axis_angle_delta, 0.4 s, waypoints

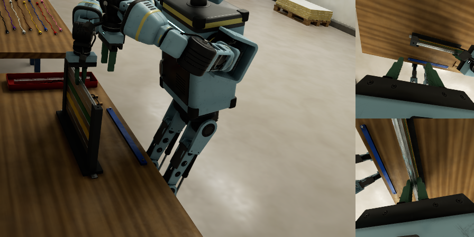R 499 -15 279, -1 1 -100, 100 0 -1, 13. L 476 209 457, 0 0 -100, 1 -100 0, 58. Base. Camera 889 1297 946, -49 -72 -49, -87 46 20

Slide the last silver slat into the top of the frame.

right position: 0.0 0.0 0.7; rotation: -0.96 0.28 -0.04 0.5; gripper: 2.6
left position: 0.1 0.0 0.1
base: 0.0 0.0 0.0
